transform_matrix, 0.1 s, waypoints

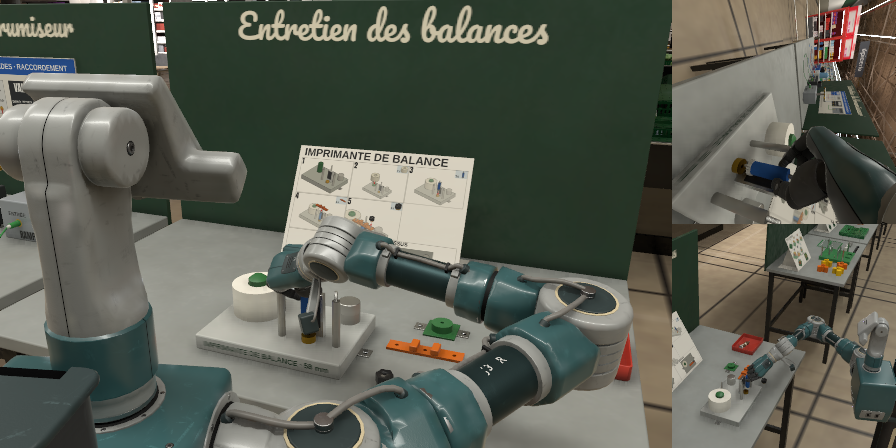R 584 -64 121, 69 -17 -70, 25 97 0, 6, tips 15 31 124, 15 61 125, 7 45 63, -10 43 56, -22 42 51. Base. Camera -319 -221 572, 94 11 -33, 11 -99 0
matrix: -0.682 0.250 0.688 0.584 0.178 0.968 -0.175 -0.064 -0.709 0.004 -0.705 0.121; gripper: 0.006; thumb: 0.015 0.031 0.124; index: 0.015 0.061 0.125; middle: 0.007 0.045 0.063; ring: -0.010 0.043 0.056; little: -0.022 0.042 0.051
base: 0.000 0.000 0.000

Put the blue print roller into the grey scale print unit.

matrix: -0.674 0.256 0.693 0.589 0.182 0.967 -0.180 -0.065 -0.716 0.005 -0.698 0.121; gripper: 0.000; thumb: 0.017 0.050 0.118; index: 0.019 0.042 0.118; ring: -0.011 0.042 0.056; little: -0.021 0.041 0.051
base: 0.000 0.000 0.001
